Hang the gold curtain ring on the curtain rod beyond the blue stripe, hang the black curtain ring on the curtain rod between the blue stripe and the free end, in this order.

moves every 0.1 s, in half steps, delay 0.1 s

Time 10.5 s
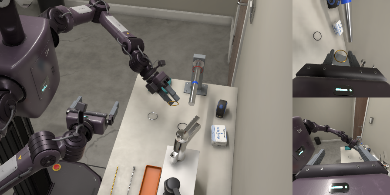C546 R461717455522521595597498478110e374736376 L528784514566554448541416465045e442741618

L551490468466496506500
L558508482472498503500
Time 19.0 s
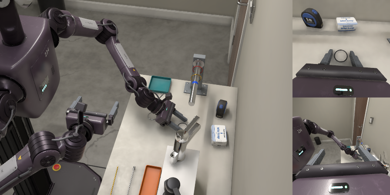C546 R460717455522521595597498478110e374736376 L539825517578557476470500405056e451757600

L500500502500500500494
hold
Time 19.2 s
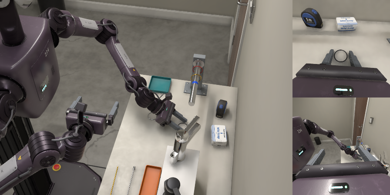C546 R460717455522521595597498478110e374736376 L539825517578557476470500405050e451757600

L498500502500500500494
L498500502
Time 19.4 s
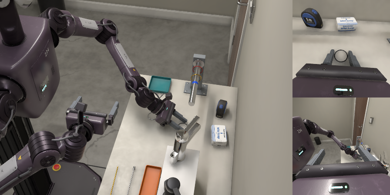C546 R460717455522521595597498478110e374736376 L539825517578557476470500405045e451757600

hold
hold
L498482502
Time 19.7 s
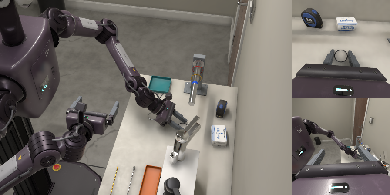C546 R461717455522521595597498478110e374736376 L539825517578557476470500405045e451757601

L498462500
L500440498494496503500
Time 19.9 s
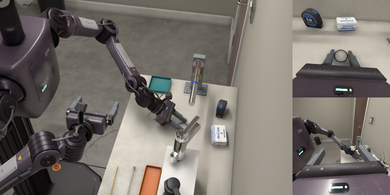C546 R461718455522521595597498478110e374736376 L539824517578558476470500405045e451756601

L498428498489492507500
L497438494479490514500
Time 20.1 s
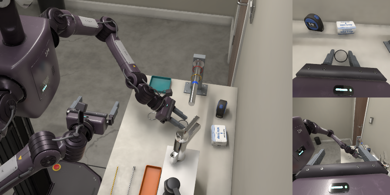C546 R461717455522521595597498478110e374736376 L539818517578558476471498404045e451754603

L497458494474486517500
L497472492472484517500
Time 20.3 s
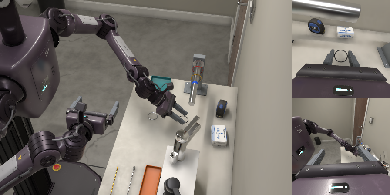C546 R460717455522521595597498478110e374736376 L539810516576560474475490404045e451753605

L497474490470484519500
L497472490470486519500
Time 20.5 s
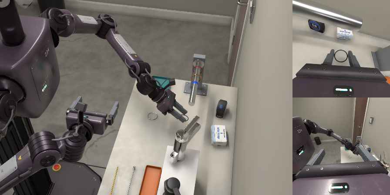C546 R461717455522521595597498478110e374736376 L538807516574562472483478404045e450753605

L495472490470486519500
L495472492470484519500
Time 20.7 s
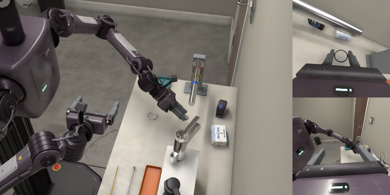C546 R461717455522521595597498478110e374736376 L538804514570564469490466407045e450754604

L497472492470484519500
L497472490470484519500
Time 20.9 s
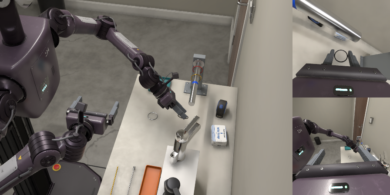C546 R461717455522521595597498478110e374736376 L538801513568565466499455411045e450754604

L497472490470484517500
L497472490472484517500
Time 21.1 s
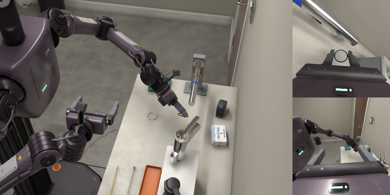C546 R461717455522521595597498478110e374736376 L538798512565566462508445417045e450755604

L495472490472484519500
L495470490470486519500
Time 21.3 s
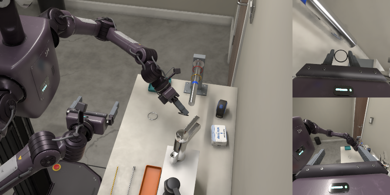C546 R461717455522521595597498478110e374736376 L538795511563566459517437424045e449756603

L497470492470486517500
L497470492470484517500
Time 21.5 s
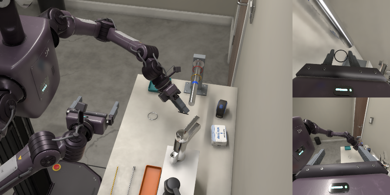C546 R461717455522521595597498478110e374736376 L537792510560566455526430433045e449756603

L497470490470484519500
L497470490470484519500
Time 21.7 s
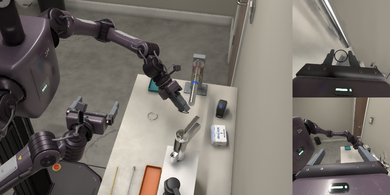C546 R461717455522521595597498478110e374736376 L537790509559565452533426441045e449757602

L499472492470484519500
L501476494472486517500e502502496
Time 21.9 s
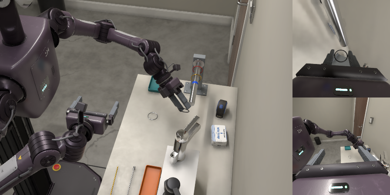C546 R461717455522521595597498478110e374736376 L537786507557563447544422455045e449758601

L506480495472486517500
L516494502473486515500
